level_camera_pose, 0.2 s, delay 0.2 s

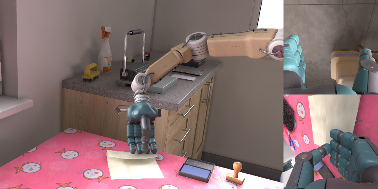R 60 561 1177, 12 79 -61, -16 62 77, 0, tips 0 -10 179, 43 9 183, 14 9 183, -14 9 183, -43 9 183. L 789 602 536, 0 100 0, -93 0 37, 156, tips 0 97 180, 43 -93 183, 14 -93 183, -14 -93 183, -43 -93 183. Camera 1363, 3 29 96, 100 -9 0
R515640544512579439484562577000t500500500i500500500m500500500r500500500l500500500 L697650384500600500407500537156t500500500i500500500m500500500r500500500l500500500

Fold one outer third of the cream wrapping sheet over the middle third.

R515631543509588454482547586014t500488502i500510500m500510500r500510500l500510500 L697651384
